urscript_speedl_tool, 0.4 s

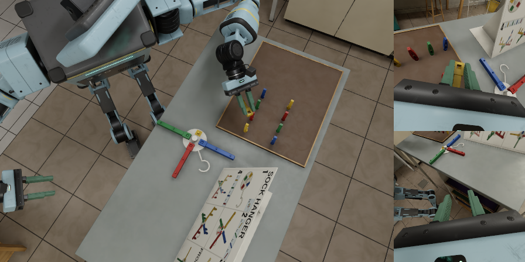R -485 887 197, 78 58 25, 31 0 -95, 37. L 148 936 473, 33 59 -74, -91 -1 -41, 21. Base. Camera 1058, -3 92 39, 100 4 0

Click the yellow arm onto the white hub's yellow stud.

speedl(in_tool([0.000, 0.000, 0.000, 0.00, 0.00, 0.00]), a=5) # right
rq_move(169) # right
speedl(in_tool([-0.029, 0.133, -0.012, -0.56, 0.00, 0.43]), a=5) # left
rq_move(254) # left
set_base([0.000, 0.000, 0.000])
